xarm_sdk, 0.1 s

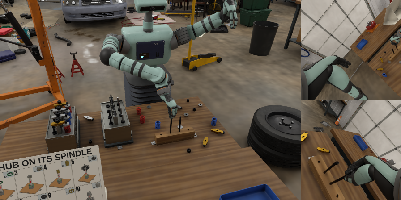R 649 -31 161, 0 0 -100, 96 27 0, 0, tips 13 34 104, 20 47 105, 5 45 105. L 459 318 536, 0 0 -100, -100 0 0, 81, tips 13 10 103, 18 -89 104, 3 -90 105. Base. Camera 1517 -355 834, -82 21 -53, 25 97 -1
right.set_servo_cartesian([648.6, -31.0, 161.2, 179.9, -0.2, 105.6])
right.set_gripper_position(0)
right.move_thumb(13.0, 34.3, 104.2)
right.move_index(20.3, 46.8, 105.5)
right.move_middle(5.2, 45.2, 105.1)
left.set_servo_cartesian([458.9, 317.7, 535.6, -179.9, 0.0, -90.1])
left.set_gripper_position(850)
left.move_thumb(12.7, 10.3, 103.3)
left.move_index(17.8, -89.0, 104.3)
left.move_middle(3.5, -89.5, 105.2)
base.move(0.0, 0.0, 0.0)

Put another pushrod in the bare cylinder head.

right.set_servo_cartesian([647.0, -33.3, 199.6, 179.9, -0.2, 105.5])
right.move_thumb(13.0, 39.5, 102.3)
right.move_index(19.1, 42.1, 104.2)
right.move_middle(5.1, 41.3, 104.1)
left.set_servo_cartesian([458.5, 318.1, 535.6, -179.9, 0.1, -90.1])
